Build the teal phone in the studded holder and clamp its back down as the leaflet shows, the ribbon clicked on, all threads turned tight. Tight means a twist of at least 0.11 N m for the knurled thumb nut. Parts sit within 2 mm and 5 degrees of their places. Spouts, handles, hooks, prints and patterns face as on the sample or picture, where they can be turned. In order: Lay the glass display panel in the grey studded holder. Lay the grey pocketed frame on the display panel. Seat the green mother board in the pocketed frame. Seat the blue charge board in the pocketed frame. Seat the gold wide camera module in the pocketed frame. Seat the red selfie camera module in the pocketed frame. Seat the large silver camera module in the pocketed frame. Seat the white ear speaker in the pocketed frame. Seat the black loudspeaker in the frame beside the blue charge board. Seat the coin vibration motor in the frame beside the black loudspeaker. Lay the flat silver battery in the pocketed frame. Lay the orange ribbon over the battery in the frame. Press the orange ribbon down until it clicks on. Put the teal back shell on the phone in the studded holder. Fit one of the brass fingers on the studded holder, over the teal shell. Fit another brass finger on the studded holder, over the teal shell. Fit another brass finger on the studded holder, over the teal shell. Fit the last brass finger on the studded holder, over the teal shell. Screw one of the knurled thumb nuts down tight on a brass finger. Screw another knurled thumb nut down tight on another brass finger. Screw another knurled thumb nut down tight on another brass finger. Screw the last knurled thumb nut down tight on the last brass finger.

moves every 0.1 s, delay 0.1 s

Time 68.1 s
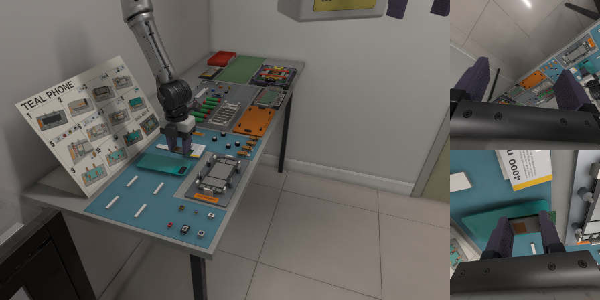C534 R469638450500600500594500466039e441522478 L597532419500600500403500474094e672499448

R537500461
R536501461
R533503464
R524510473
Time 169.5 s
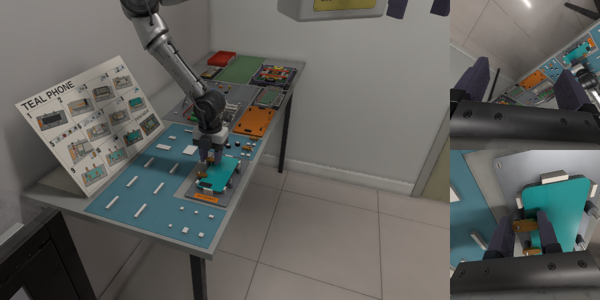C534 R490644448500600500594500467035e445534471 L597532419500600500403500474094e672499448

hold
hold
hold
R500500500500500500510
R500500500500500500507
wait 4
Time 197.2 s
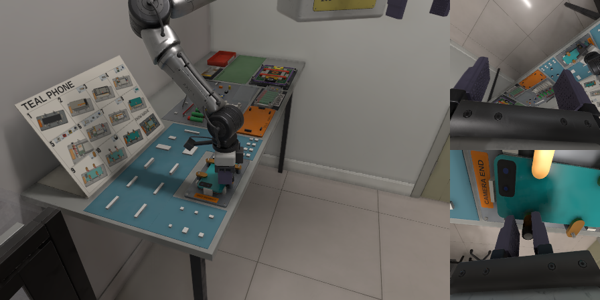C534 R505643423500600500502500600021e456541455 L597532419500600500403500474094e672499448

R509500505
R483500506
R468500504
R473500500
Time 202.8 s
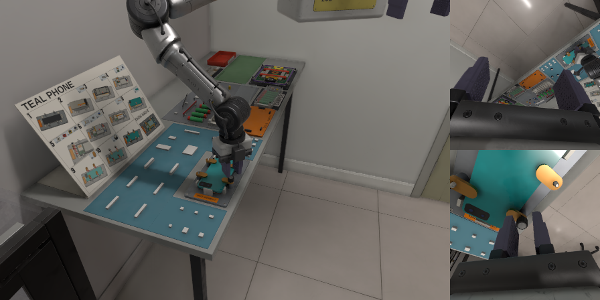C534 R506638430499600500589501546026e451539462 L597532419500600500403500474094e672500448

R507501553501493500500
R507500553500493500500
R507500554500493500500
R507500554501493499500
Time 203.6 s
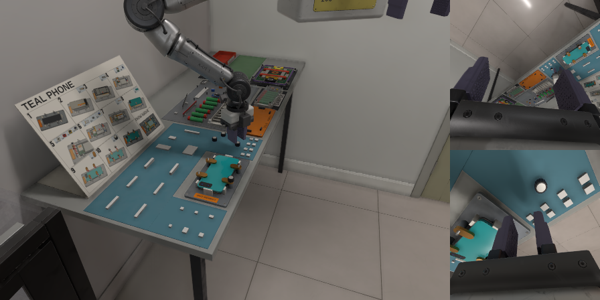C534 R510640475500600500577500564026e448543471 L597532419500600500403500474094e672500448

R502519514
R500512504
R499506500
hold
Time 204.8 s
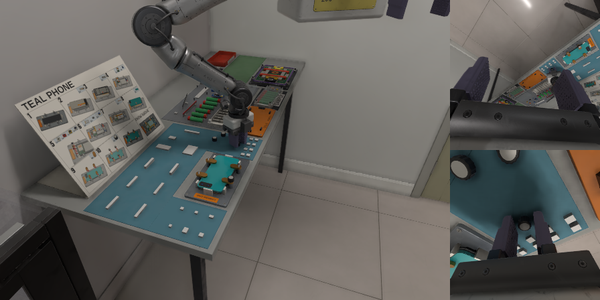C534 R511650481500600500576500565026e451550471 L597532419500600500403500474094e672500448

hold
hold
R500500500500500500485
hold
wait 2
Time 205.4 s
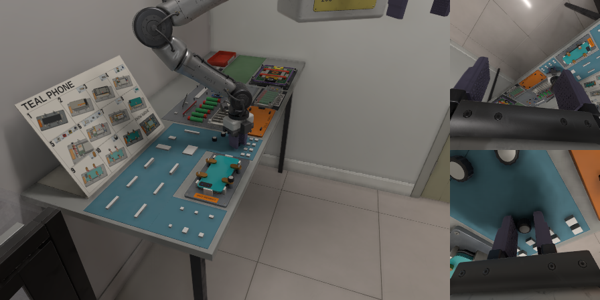C534 R511651481500600500576500565026e451550471 L597532419500600500403500474094e672500448

hold
hold
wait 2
R499500500500500500494
hold
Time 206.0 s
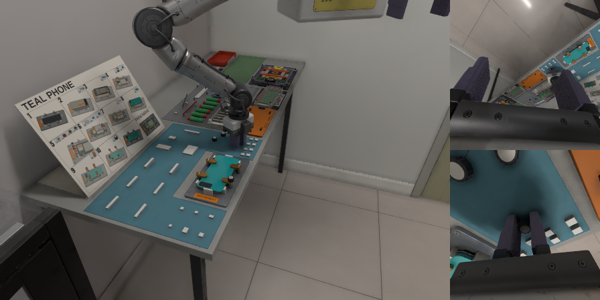C534 R511651481500600500576500565017e451550471 L597532419500600500403500474094e672500448

R500500500
hold
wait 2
R500494500
R499486498500499500500
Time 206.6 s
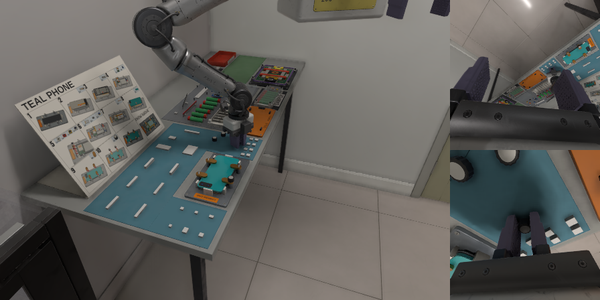C534 R511651481500600500576500565017e451550471 L597532419500600500403500474094e672500448

R494474491500493500500
R488467481500484500500
R480474469500474500500
R473486459500465500500
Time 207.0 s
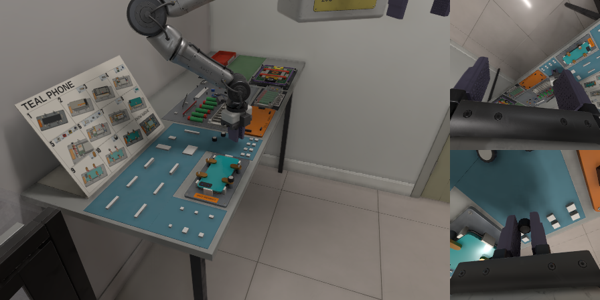C534 R508639475500600500564500577017e446537472 L597532419500600500403500474094e672500448

R470495453500461500500
R470499452500461500500
R470500453500461500500
R470500453500460500500
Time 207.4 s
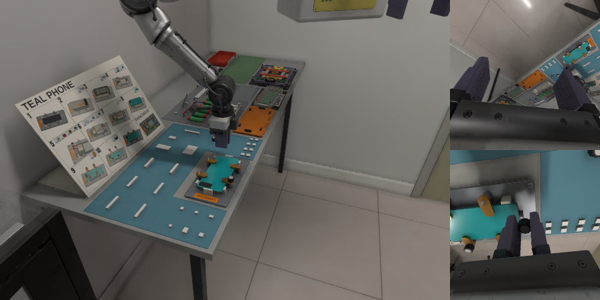C534 R495637455500600500512500599017e444529472 L597532419500600500403500474094e672500448

R470500453500460500500
R472500456500462500500
R480501468499472500500e503498491
R488503481499482500500e503499492
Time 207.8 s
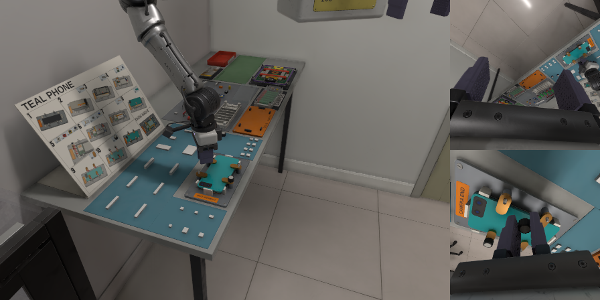C534 R484637435501600501458500591017e445528470 L597532419500600500403500474094e672500448

R494506491500491501500e503504494
R498509498
R501506501
R500502501
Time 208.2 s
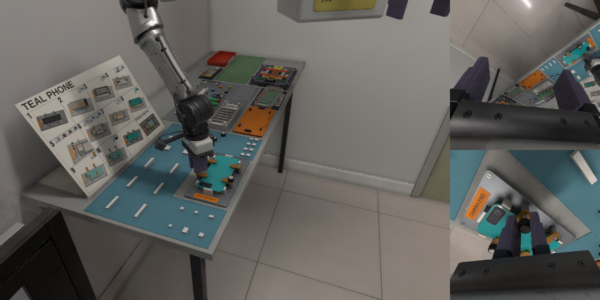C534 R482640431500600500448500585017e446530468 L597532419500600500403500474094e672500448

hold
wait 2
R500501500
R500503500
R500504500
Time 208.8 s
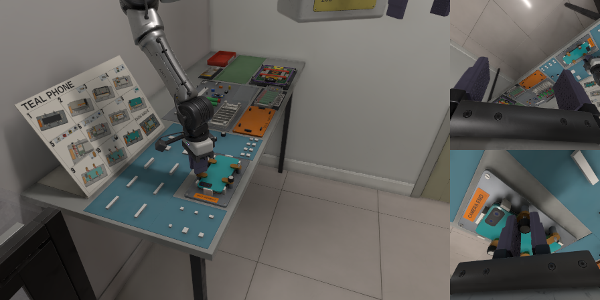C534 R481640431500600500448500585017e446530467 L597532419500600500403500474094e672500448

R501504500
R501503500
R500503500
R500502500
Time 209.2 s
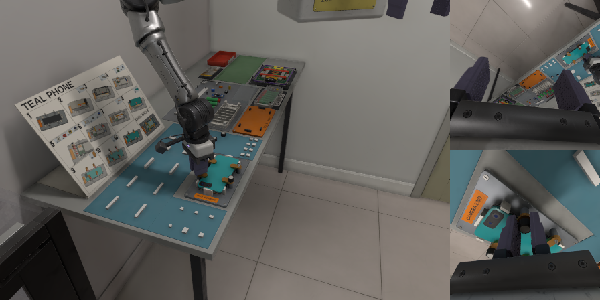C534 R482642431500600500448500585017e447531467 L597532419500600500403500474094e672500448

hold
hold
R500500500499521501500
R500500500499543501500
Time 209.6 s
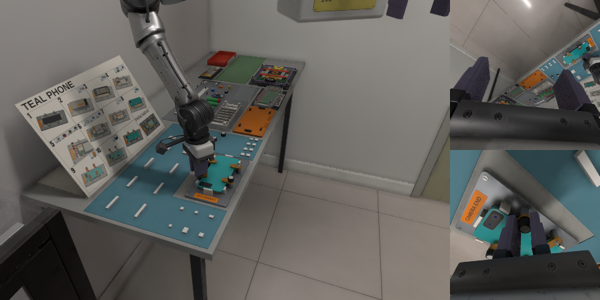C534 R482642431499600500459500591017e447531467 L597532419500600500403500474094e672500448

R499500500500551500500
R499500500500547499510
R499500500499529500503
R499500501500511500500
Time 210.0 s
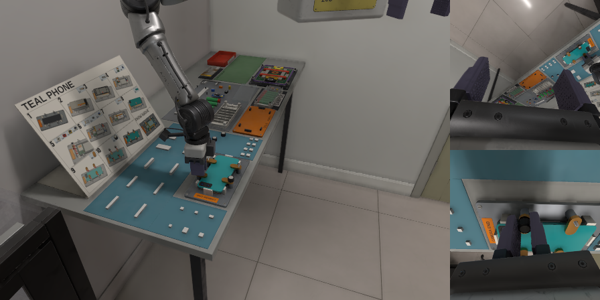C534 R482642431499600500520500598019e446532467 L597532419500600500403500474094e672500448

R494500502
R489501502
R488501500
R495500497
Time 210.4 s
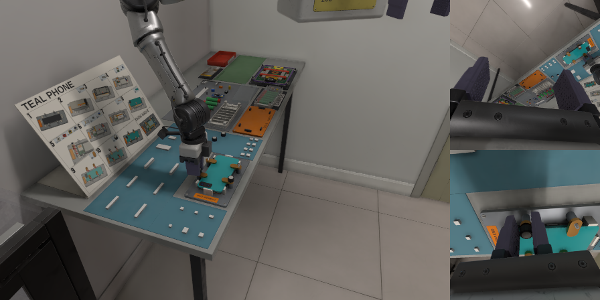C534 R478643432499600500522500598020e446531469 L597532419500600500403500474094e672500448

R514500493
R529500491
R527499495
R510499503
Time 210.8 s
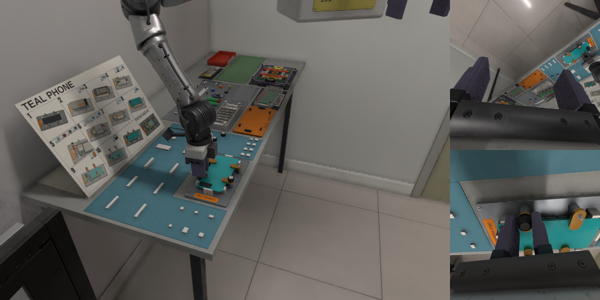C534 R486643430500600500522500598020e447533466 L597532419500600500403500474094e672500448

R485500510
R469500510
R474500505500500500500
R491501497
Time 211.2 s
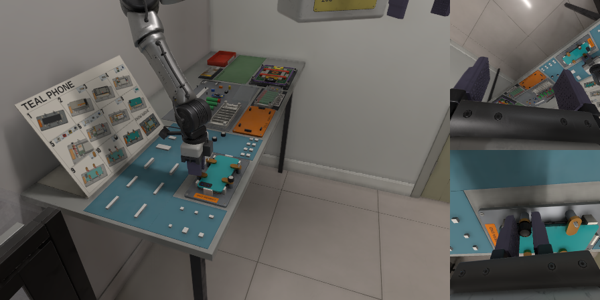C534 R478642432500600500522500598020e445531469 L597532419500600500403500474094e672500448

R515500491
R531500490
R526500495
R509499503
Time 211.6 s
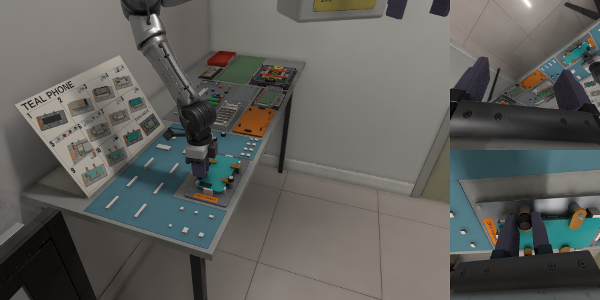C534 R486643430500600500522500598020e447534466 L597532419500600500403500474094e672500448

R485500510
R469500510
R474500505
R491500497
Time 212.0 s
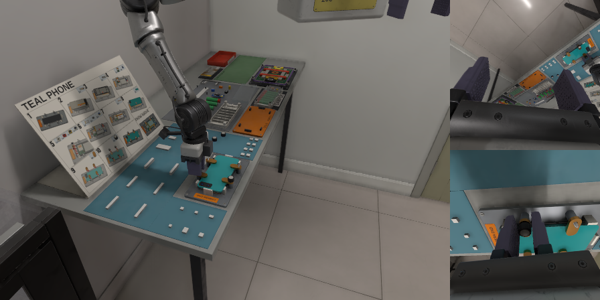C534 R478642432500600500522500598020e445531469 L597532419500600500403500474094e672500448

R515500491e505504490
R530500490e508508485
R526500495
R509500503
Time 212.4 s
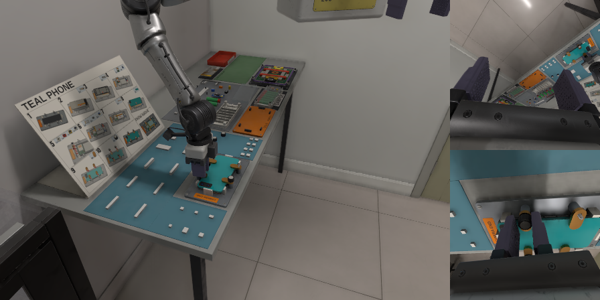C534 R486642430500600500522500598020e448533465 L597532419500600500403500474094e672500448

R485500510
R469500510
R473500505
R491500497
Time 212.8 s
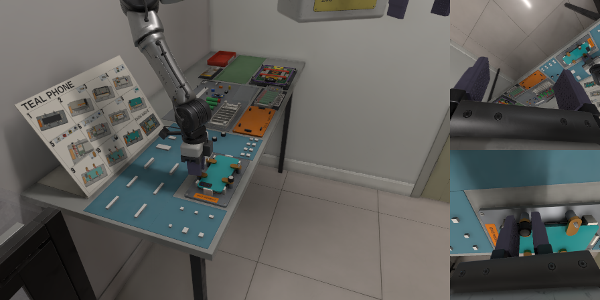C534 R477642432500600500522500598020e445530469 L597532419500600500403500474094e672500448

R516500491
R531500490
R526500495
R509500503
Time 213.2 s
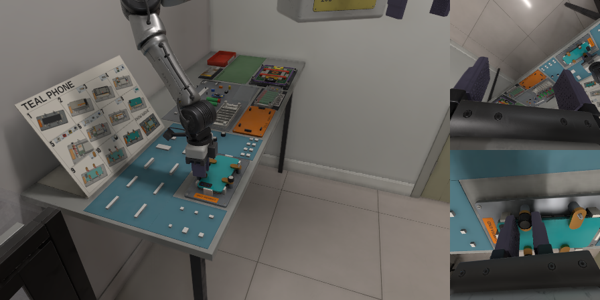C534 R486643430500600500522500598020e447533466 L597532419500600500403500474094e672500448

R485500510
R469500510
R473500505
R490500497
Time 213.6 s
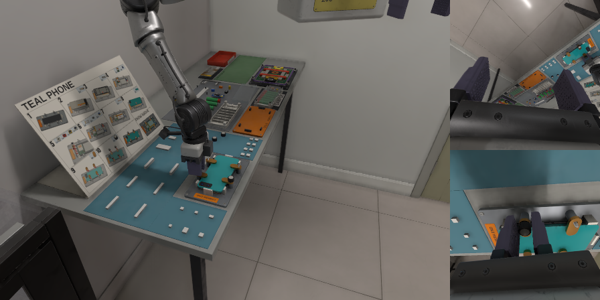C534 R477642433500600500522500598020e445530469 L597532419500600500403500474094e672500448

R515500491
R531500490
R527500495
R509500503
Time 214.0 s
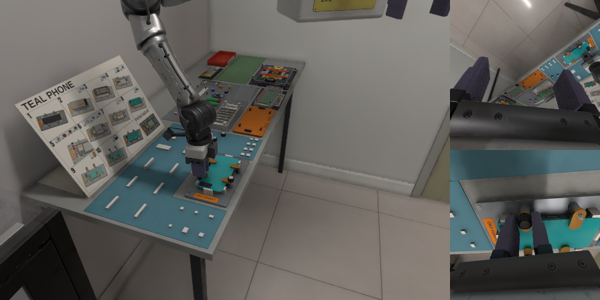C534 R486643430500600500522500598020e447533466 L597532419500600500403500474094e672500448

R485500510
R469500510
R474500505
R491500497
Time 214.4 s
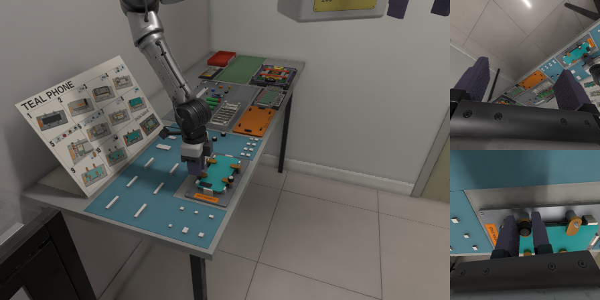C534 R478642432500600500522500598020e445531469 L597532419500600500403500474094e672500448

R515500491
R530500490
R526500495
R510500503
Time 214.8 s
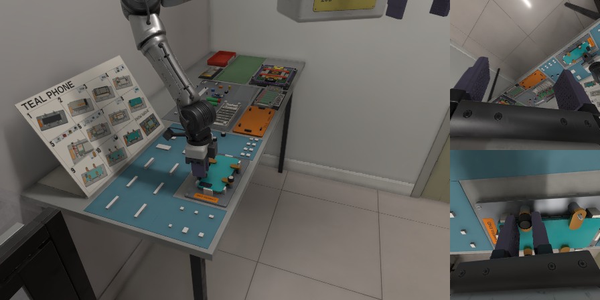C534 R486643430500600500522500598020e447533466 L597532419500600500403500474094e672500448

R485500509
R469500511
R476500507
R494500500
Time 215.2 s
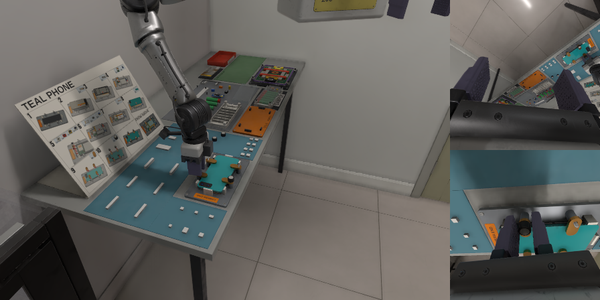C534 R478642432500600499522501598021e445531469 L597532419500600500403500474094e672500448

R507500497
R512500496
R508500497
R503500499
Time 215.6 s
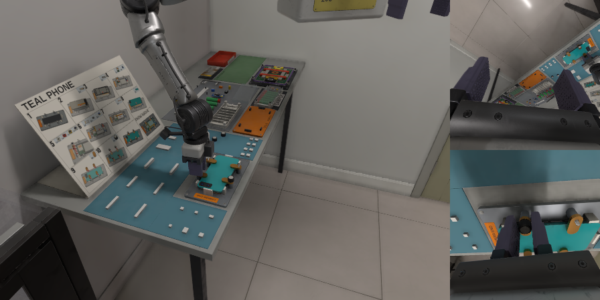C534 R482643431500600500522500598020e446532468 L597532419500600500403500474094e672500448

hold
R500500500500500500487
hold
hold
hold
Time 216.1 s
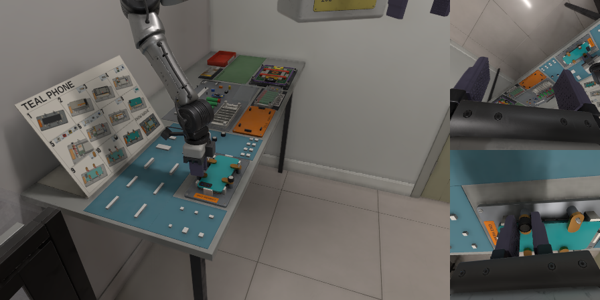C534 R482642431500600500522500598017e446532468 L597532419500600500403500474094e672500448

hold
hold
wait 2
R500500500500522500500e501498497
R500500500500541500500
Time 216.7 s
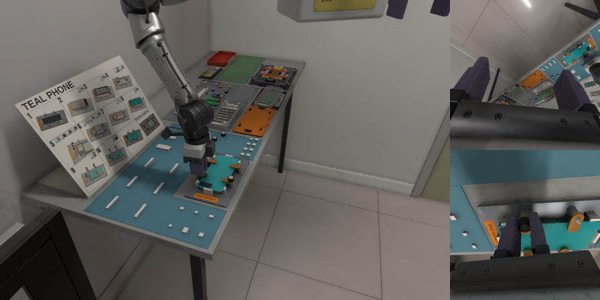C534 R482642431500600500534500594016e446532467 L597532419500600500403500474094e672499448

R500500500500531500500
hold
hold
R500500500500501500500
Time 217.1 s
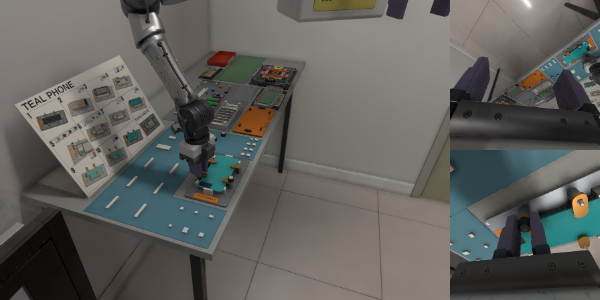C534 R482642431500600500558500582017e446532467 L597532419500600500403500474094e672499448

hold
hold
R500500500500519500500
R500500500500539500500
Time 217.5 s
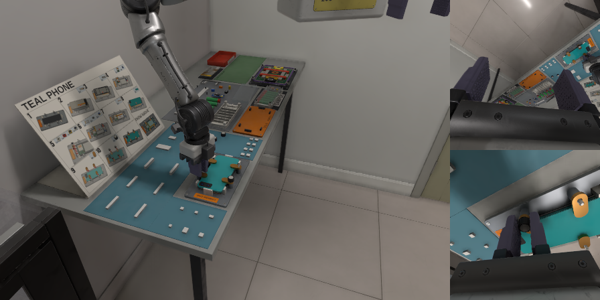C534 R482642431500600500566500575017e446532467 L597532419500600500403500474094e672499448

R500500501500547500500
R500500501500543500500
R500498500500527500500
R501496500
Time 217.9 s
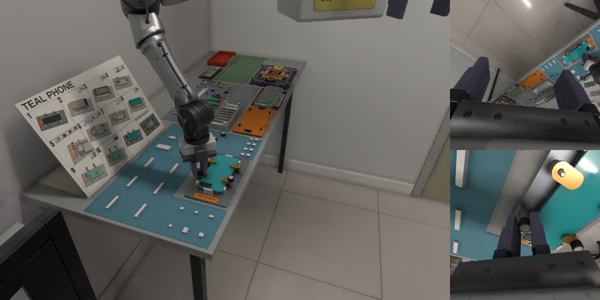C534 R482642431499600500596501527017e446532468 L597532419500600500403500474094e672499448

R501495500
hold
hold
R500500500500500500500
hold
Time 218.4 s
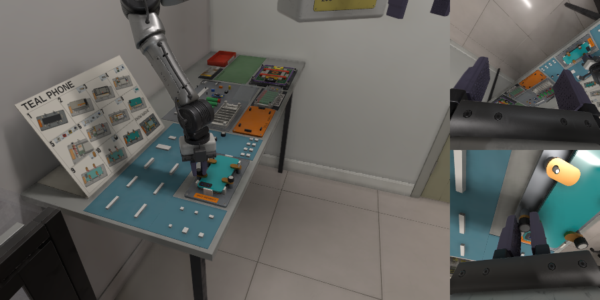C534 R482642431499600500597501526017e446532468 L597532419500600500403500474094e672499448

hold
hold
R500500500500500500510
R500500500500500500507
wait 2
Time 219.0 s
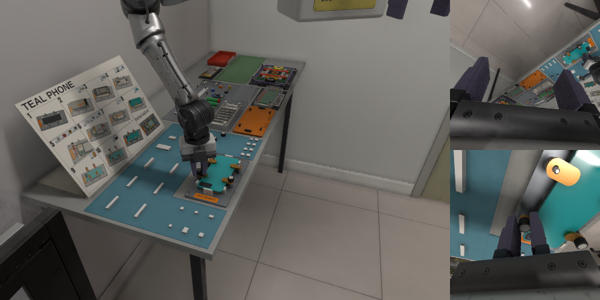C534 R482642431499600500597501526024e446532468 L597532419500600500403500474094e672499448

hold
hold
R500498500
R500492500
